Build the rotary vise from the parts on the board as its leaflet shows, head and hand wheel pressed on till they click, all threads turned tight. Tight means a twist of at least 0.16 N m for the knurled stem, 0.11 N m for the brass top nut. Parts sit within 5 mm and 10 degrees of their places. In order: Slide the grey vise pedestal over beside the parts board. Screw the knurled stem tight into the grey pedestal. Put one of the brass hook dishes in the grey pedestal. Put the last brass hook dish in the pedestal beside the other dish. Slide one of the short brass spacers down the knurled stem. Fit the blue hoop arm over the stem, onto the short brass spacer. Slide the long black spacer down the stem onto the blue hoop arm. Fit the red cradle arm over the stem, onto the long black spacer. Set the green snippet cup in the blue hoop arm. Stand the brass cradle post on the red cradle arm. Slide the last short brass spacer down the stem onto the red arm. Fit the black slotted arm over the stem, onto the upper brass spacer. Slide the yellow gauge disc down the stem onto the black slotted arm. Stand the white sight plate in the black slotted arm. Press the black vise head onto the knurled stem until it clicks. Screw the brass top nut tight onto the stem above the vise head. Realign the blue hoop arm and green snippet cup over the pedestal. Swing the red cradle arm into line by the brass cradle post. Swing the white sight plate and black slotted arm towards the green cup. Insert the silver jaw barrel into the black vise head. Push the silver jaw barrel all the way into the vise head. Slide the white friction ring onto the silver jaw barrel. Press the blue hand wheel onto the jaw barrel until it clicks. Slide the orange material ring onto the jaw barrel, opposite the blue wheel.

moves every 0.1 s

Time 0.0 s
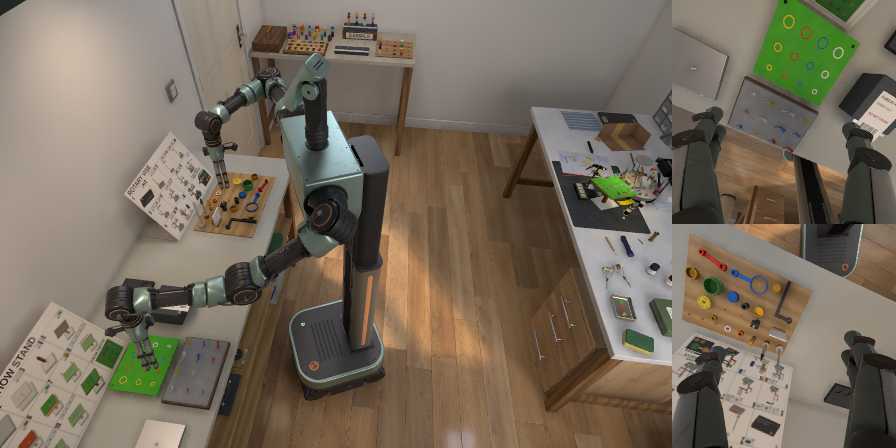C548 R384766556500600500528500404126t500425646i512574647m488574647e434704618 L356790388500600500472500596126t500575645i512426647m488426647e432742410

R503499501 L502499499
R502499501
R499498501500501501500
R494498500499503503500
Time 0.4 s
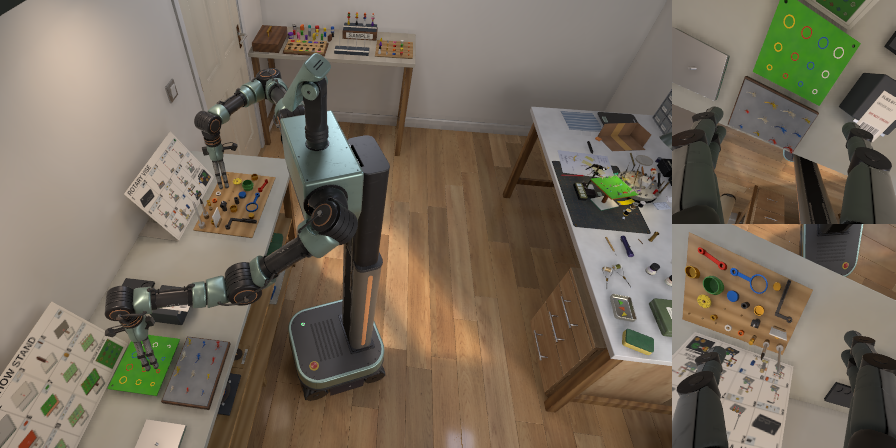C548 R383766556499600500527500404126t500425646i512574647m488574647e434705618 L356790388500600500472500596126t500575645i512426647m488426647e432742410

R489498501498506505500
R484498501498508506500e501514498
R480497501497509507500e501527497
R476497501496511509500
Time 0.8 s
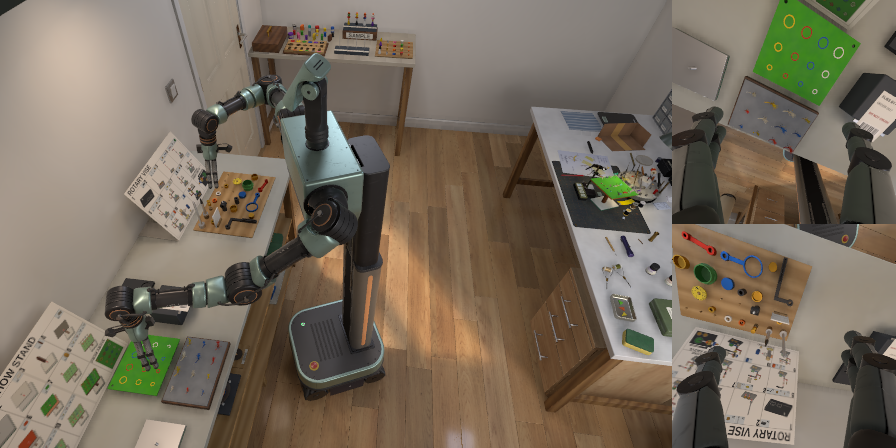C548 R374766556489599496514498401126t500425646i512574647m488574647e435711617 L356790388500600500472500596126t500575645i512426647m488426647e432742410

R471497502496514510500
R469496502495516510500
R467496501494517510500
R466496501494519510500
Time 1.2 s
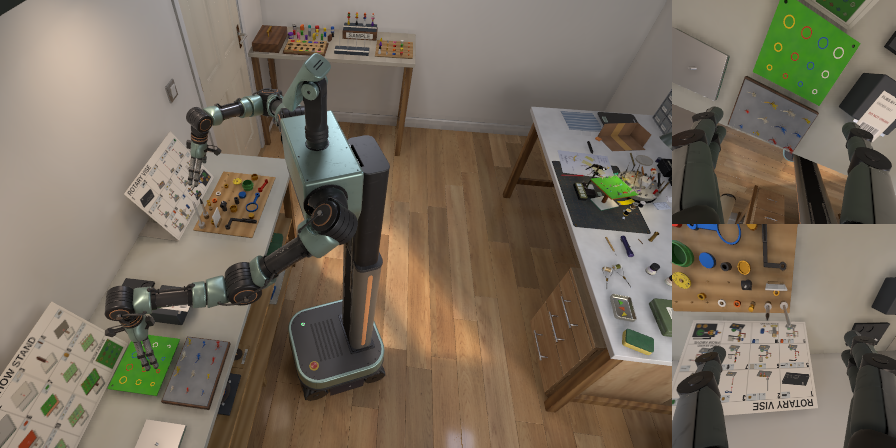C548 R359764557474596493491490401126t500425646i512574647m488574647e434723613 L356790388500600500472500596126t500575645i512426647m488426647e432742410

R465497499493520510500
R465497498492521509500
R466498496492521508500
R468498493492521507500
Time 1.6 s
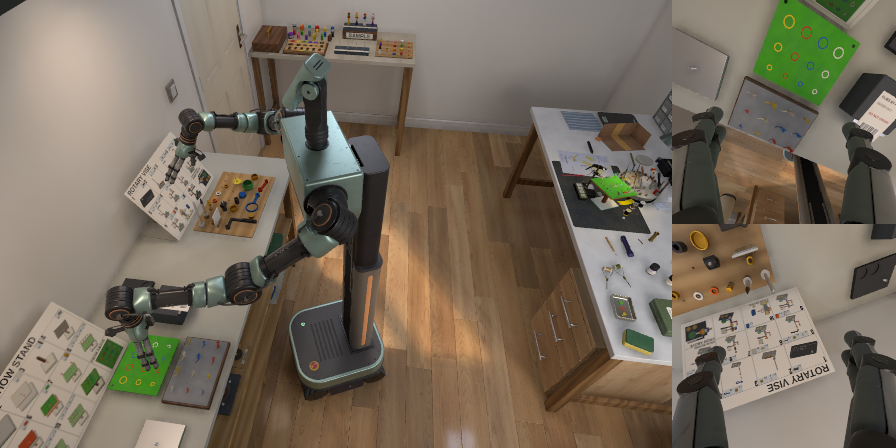C548 R343764556461592492463476410126t500425646i512574647m488574647e429740602 L356790388500600500472500596126t500575645i512426647m488426647e432742410

R471499490491521506500
R473499487491521505500
R475499484491519503500 L502499500
R477499480491518502500
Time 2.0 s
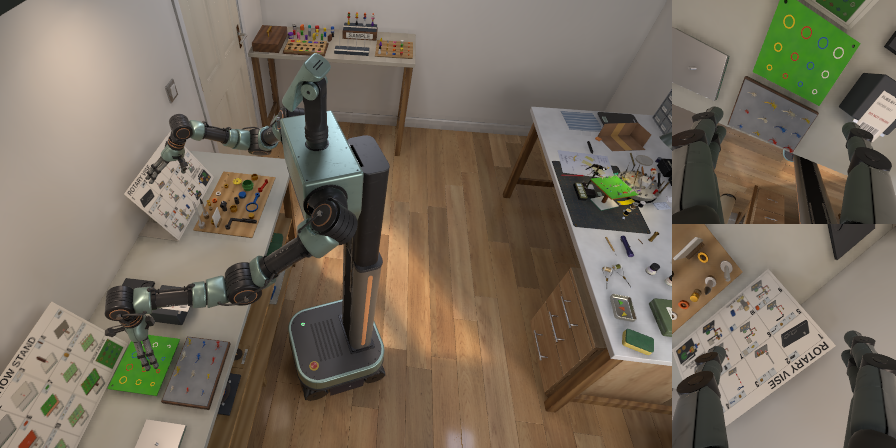C548 R331764550454588492440462430126t500425646i512574647m488574647e421752586 L356790388500600500472500596126t500575645i512426647m488426647e432742410

R480498477492517502500
R484497476493515501500
R486496474493514500500
R488496474494512500500
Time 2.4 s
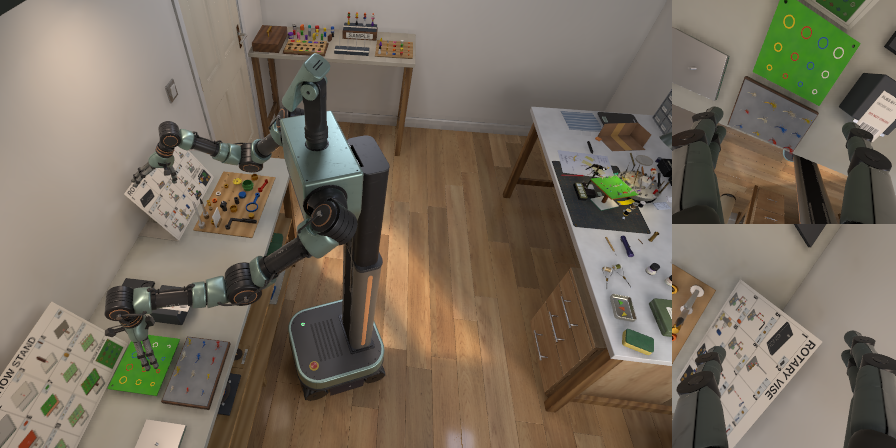C548 R323763539452587493426455450126t500425646i512574647m488574647e414757568 L356790388500600500472500596126t500575645i512426647m488426647e432742410

R490496474495510499500
R493495477495509499500
R495495479496508499500
R497495483497506500500
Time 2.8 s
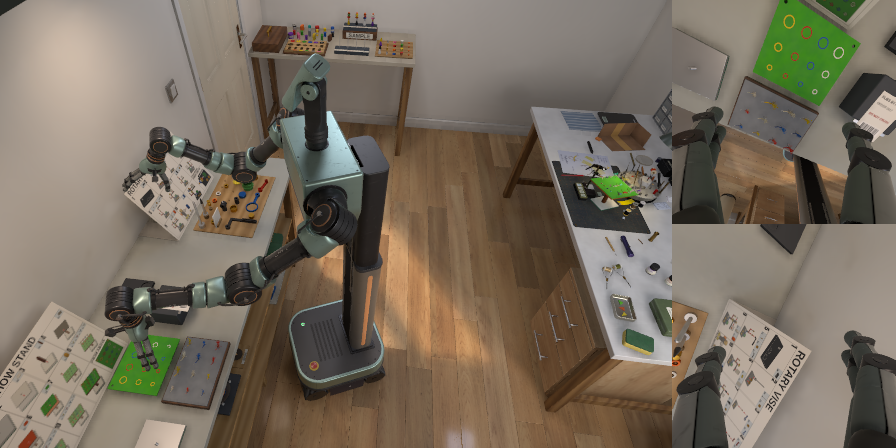C548 R319762530452588494420454463126t500425646i512574647m488574647e409757553 L356790388500600500472500596126t500575645i512426647m488426647e432742410

R498495487498504500500
R500497491
R501498495499501500500
hold
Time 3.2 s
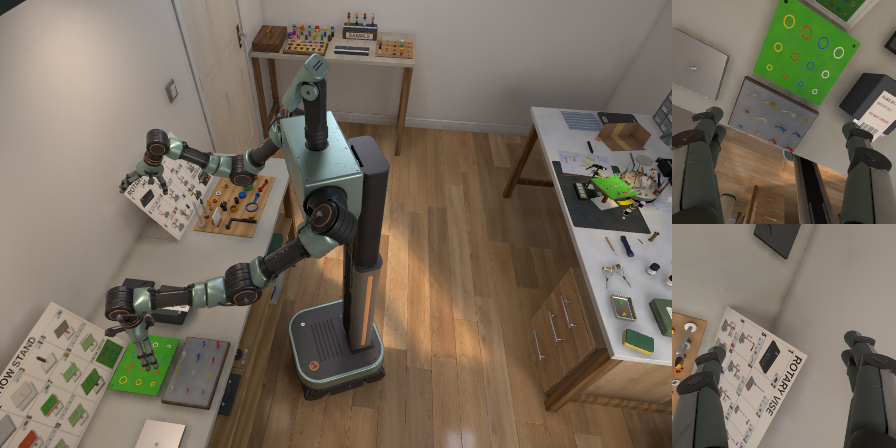C548 R318761526452588494418453466126t500425646i512574647m488574647e408756548 L356790388500600500472500596126t500575645i512426647m488426647e432742410

hold
R501499500
hold
R502498500
hold
R502498500
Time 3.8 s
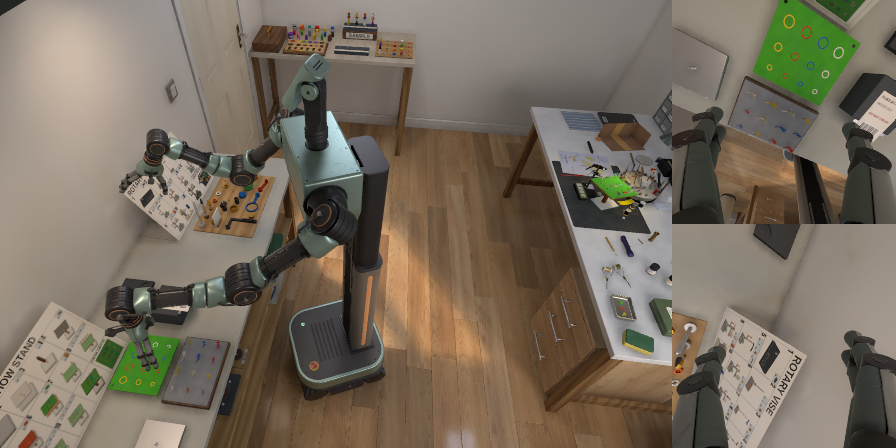C548 R318761526452588493418453466126t500425646i512574647m488574647e408756548 L356790388500600500472500596126t500575645i512426647m488426647e432742410

hold
hold
R501506493501502496500 L502491500499500503500
R501514485501504491500 L502481500498500506500
R500523476501506485500 L502472500498500509500
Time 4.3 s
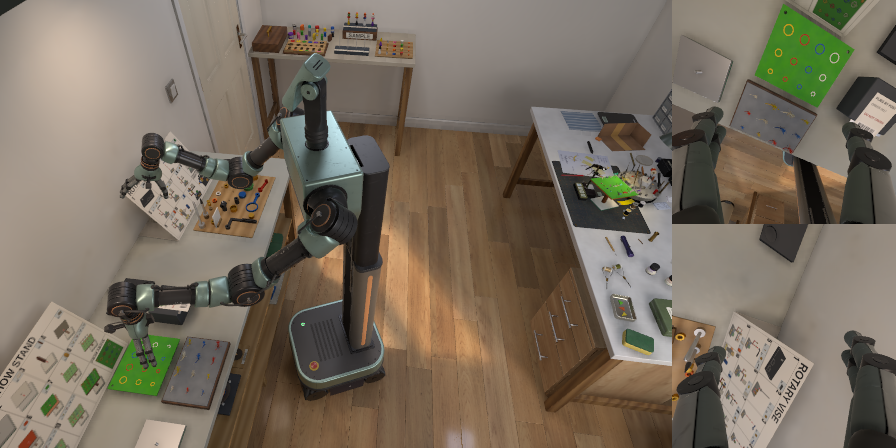C548 R318765522461592496413461469126t500425646i512574647m488574647e407755544 L356784388494600498472500596126t500575645i512426647m488426647e433744411

R499530469502509479500 L503465500497500512500
R499529470502509479500 L503467500497500511500
R500525474501507482500 L503470500497500510500
R500523477500506484500 L502472501497500509500
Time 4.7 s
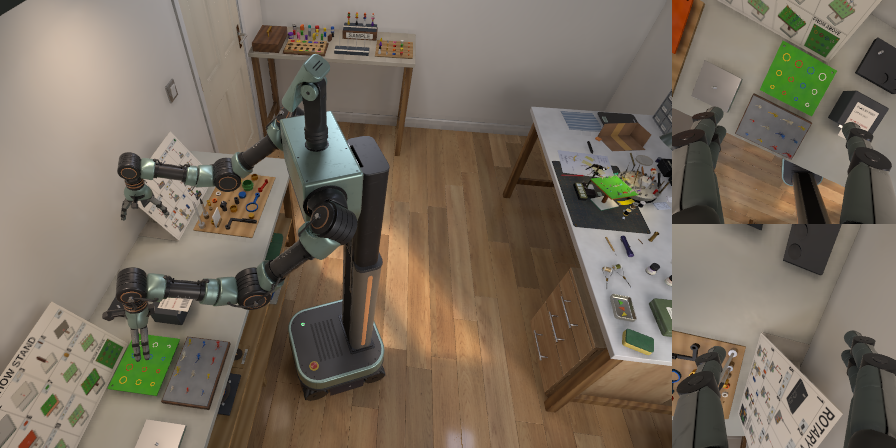C548 R318778510490599501402490480126t500425646i512574647m488574647e399745530 L356771388477597493472500596126t500575645i512426647m488426647e437750412

R501519482500505488500 L502477502498500507500
R501514487499504492500 L502483501499500505500
R502507493 L502491500
hold
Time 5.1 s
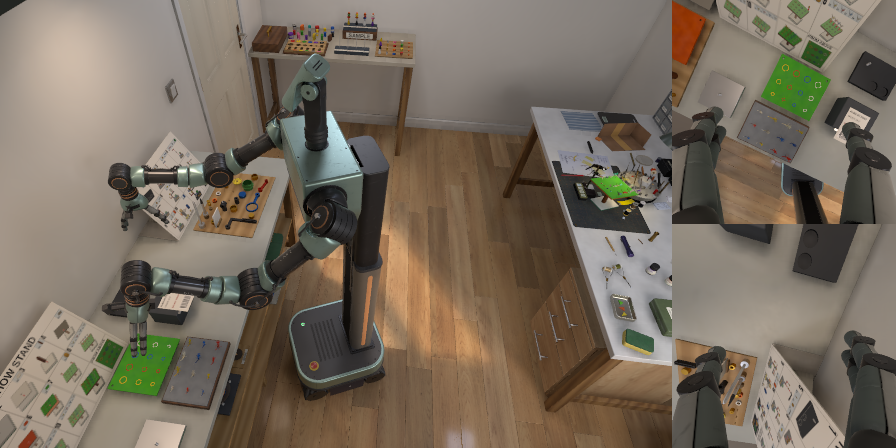C548 R318784505500600500401500485126t500425646i512574647m488574647e394736525 L356765388471596492472500596126t500575645i512426647m488426647e438751412

R502499501500500500500
hold
hold
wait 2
L502498501
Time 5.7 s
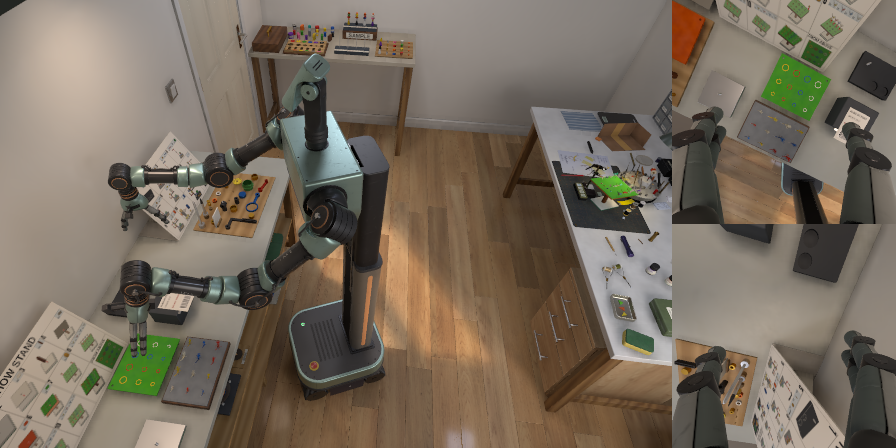C548 R318784505501600500401501485126t500425646i512574647m488574647e394736525 L356765388472596492472500596126t500575645i512426647m488426647e438751412

R502498501 L503497501
hold
hold
hold
B501502499
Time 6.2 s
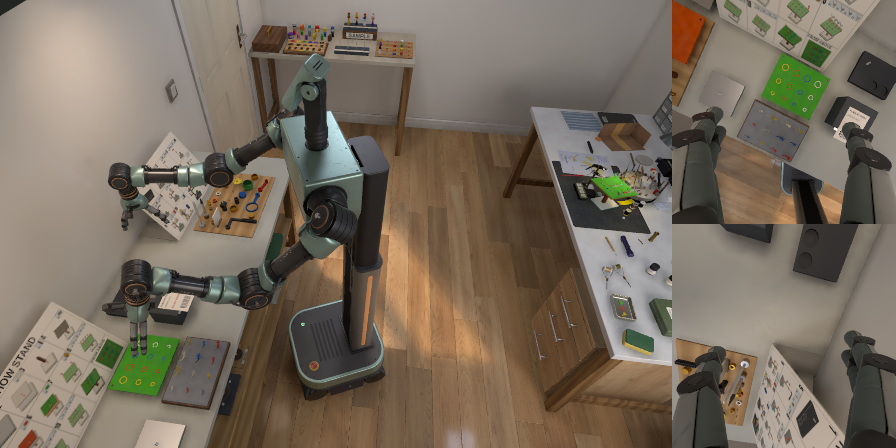C548 R318784505501600500401501485126t500425646i512574647m488574647e394736525 L356764388472596492472500596126t500575645i512426647m488426647e438751412

B504509496
B509518492
R502499497 L501501496500500500500 B513526488
L500502494 B517534484
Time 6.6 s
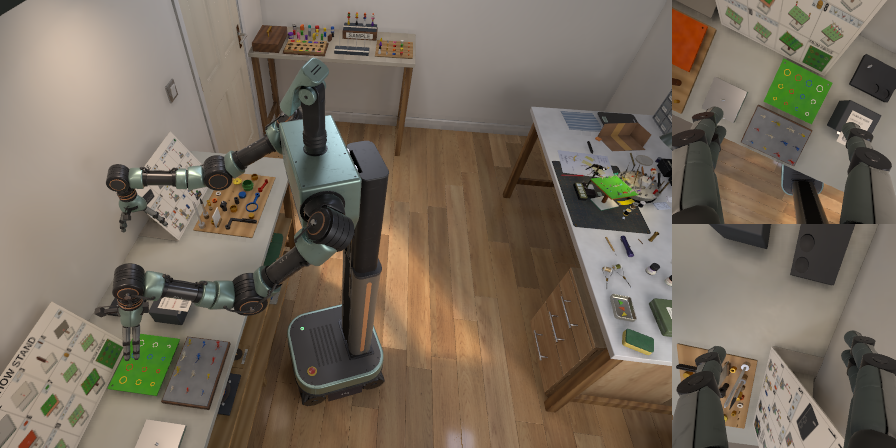C548 R317784501501600500401501487126t500425646i512574647m488574647e394736520 L352764383472596492475500597126t500575645i512426647m488426647e435751405

B521542481
B524547478
B526552476
B529556474
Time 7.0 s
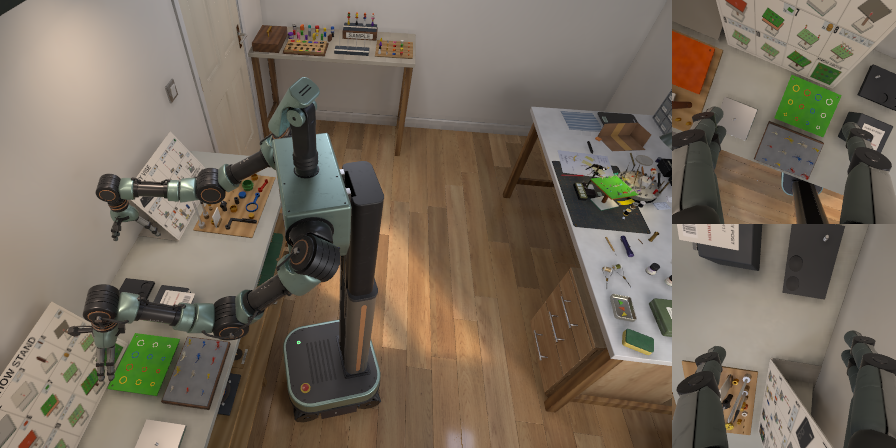C548 R313784490501600500400501494126t500425646i512574647m488574647e392736505 L340764369471596494481500598126t500575645i512426647m488426647e425750388

B530559473
B531561471
B532561471
B532561472
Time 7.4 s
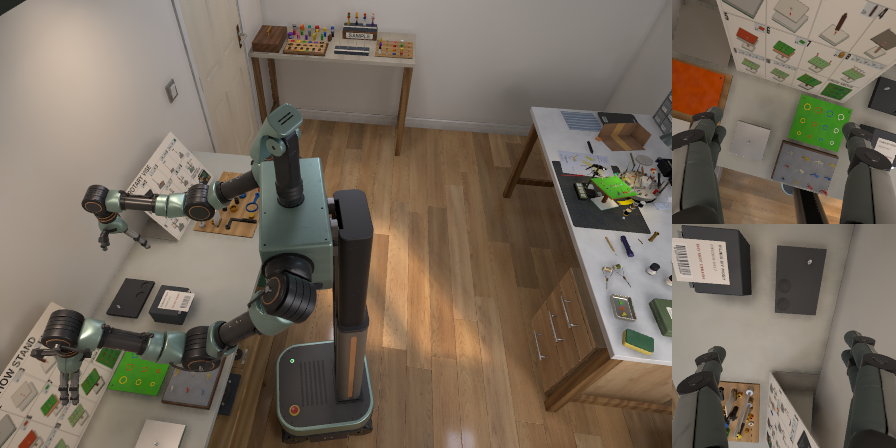C548 R308784476501600500400501503126t500425646i512574647m488574647e387736485 L324764354471596497490500599126t500575645i512426647m488426647e410751365

B529557474
B527553475
B525549477
B522544479
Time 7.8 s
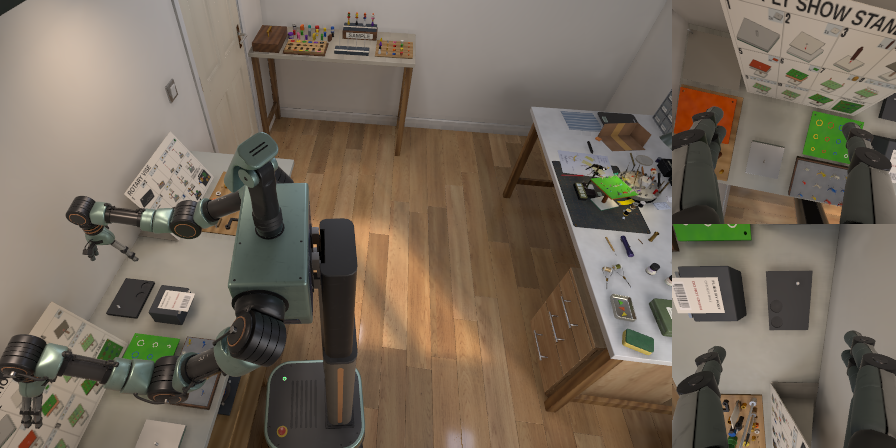C548 R302784465501600500401501510126t500425646i512574647m488574647e382736467 L309765342471596499497500600126t500575645i512426647m488426647e396751346

B518536483
B515529486
B510521490
B506512494
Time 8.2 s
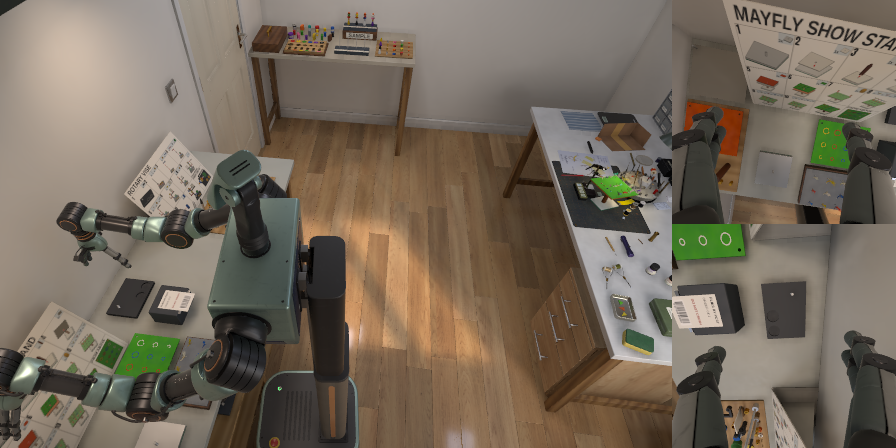C548 R298784459501600500401501514126t500425646i512574647m488574647e378736458 L301765336471596501501500600126t500575645i512426647m488426647e387751336

hold
hold
hold
hold
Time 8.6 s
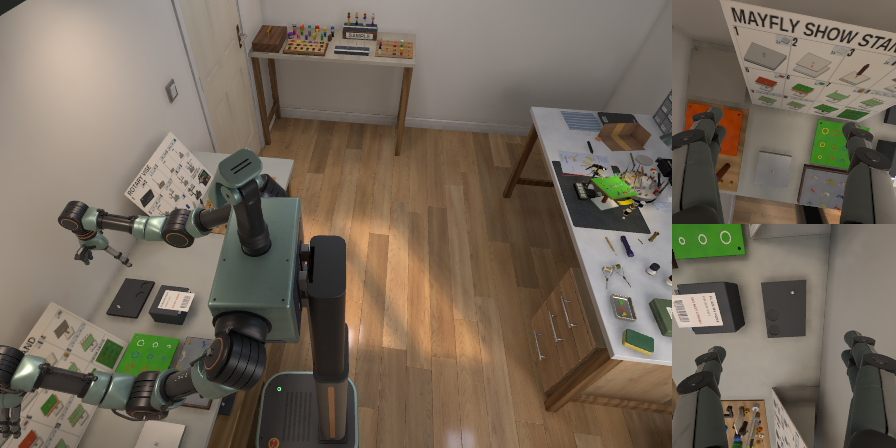C548 R299784461501600500401501514126t500425646i512574647m488574647e378736457 L301764337471596500501500600126t500575645i512426647m488426647e386751336

hold
hold
hold
hold
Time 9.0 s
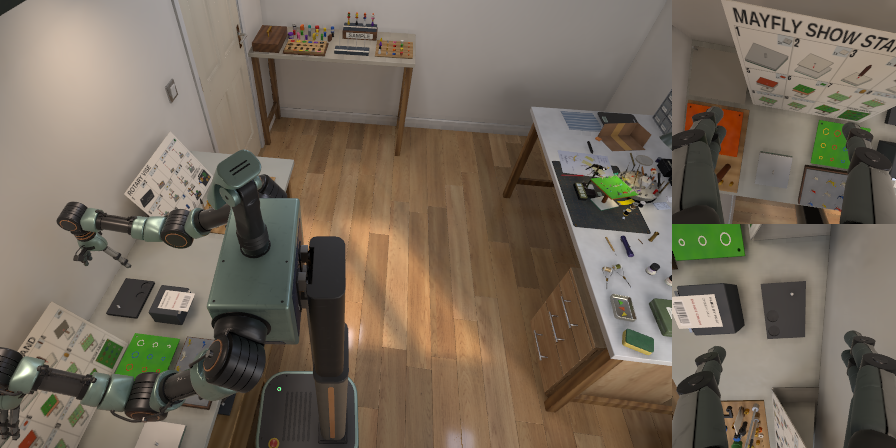C548 R298784460501600500401501514126t500425646i512574647m488574647e378736457 L300765336471596501501500600126t500575645i512426647m488426647e386751335

hold
hold
hold
R502503499e498500500 L501503499e498502500
